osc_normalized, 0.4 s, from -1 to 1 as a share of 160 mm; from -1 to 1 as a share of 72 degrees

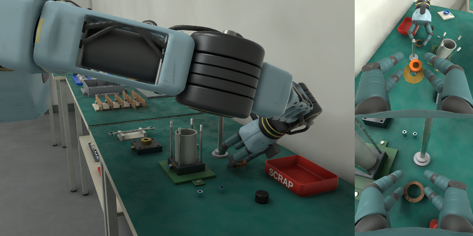R 524 -54 33, -18 69 -70, 97 26 0, 34, tips 19 -25 131, 19 25 131, -19 27 131, -19 -26 131. L 488 125 169, 28 -77 -57, -94 -34 0, 34, tips 18 25 131, 19 -25 131, -19 -26 131, -19 26 131. Base. Camera 120 -714 359, 35 89 -29, 93 -36 -1

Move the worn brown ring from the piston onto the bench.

[0.002, 0.001, -0.015, 0.000, 0.000, 0.000, -0.04, 0.000, -0.074, 0.003, 0.000, 0.073, 0.006, 0.000, 0.099, 0.012, 0.000, -0.109, 0.013, 0.000, -0.001, 0.002, 0.000, 0.000, 0.000, 0.38, 0.000, 0.000, 0.000, 0.000, 0.000, 0.000, 0.000, 0.003, -0.006, 0.000, 0.000, 0.000, 0.000, 0.000, 0.000]
